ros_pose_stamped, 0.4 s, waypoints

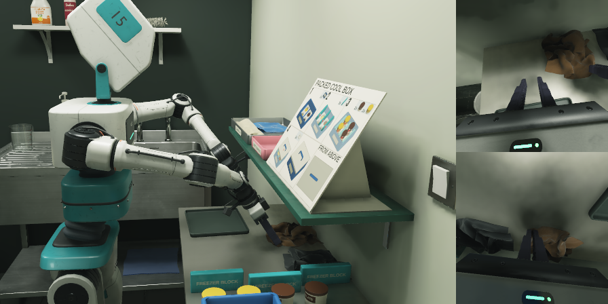R 628 8 20, 55 2 -84, -3 100 0, 6. L 593 214 70, 56 1 -83, 3 -100 0, 30. Base. Camera 301 -1349 673, 11 97 -24, 99 -11 1
right_pose: {position: {x: 0.6278, y: 0.0085, z: 0.0198}, orientation: {x: -0.016, y: 0.958, z: 0.004, w: 0.285}}
right_gripper: {position: 0.0060}
left_pose: {position: {x: 0.5933, y: 0.2142, z: 0.0697}, orientation: {x: -0.957, y: -0.013, z: -0.291, w: 0.003}}
left_gripper: {position: 0.0298}
base: {forward: 0.0000, left: 0.0000, turn_left: 0.000}

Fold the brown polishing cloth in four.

right_pose: {position: {x: 0.6256, y: 0.0067, z: 0.0218}, orientation: {x: -0.017, y: 0.959, z: 0.004, w: 0.285}}
right_gripper: {position: 0.0069}
left_pose: {position: {x: 0.5934, y: 0.2132, z: 0.0683}, orientation: {x: -0.957, y: -0.013, z: -0.291, w: 0.003}}
base: {forward: 0.0000, left: 0.0001, turn_left: 0.000}
